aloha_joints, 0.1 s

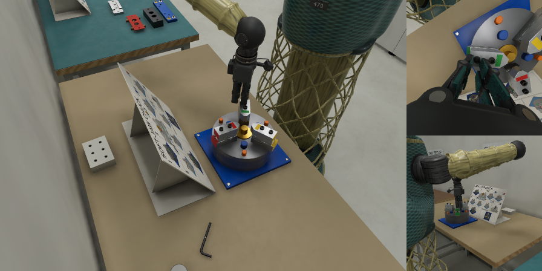R joints 102 40 63 131 84 70 -19, 520 -81 165, 1 0 -100, 94 33 1, 17. Torso joints 795. Base. Camera 1197 246 832, -53 -37 -76, -58 81 1
[1.786, 0.694, 1.104, 2.292, 1.471, 1.218, -0.327, 0.15, 0.795, 0.000, 0.000, 0.000]

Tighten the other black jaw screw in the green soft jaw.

[1.793, 0.689, 1.100, 2.284, 1.480, 1.212, -0.533, 0.15, 0.794, 0.000, 0.000, 0.000]
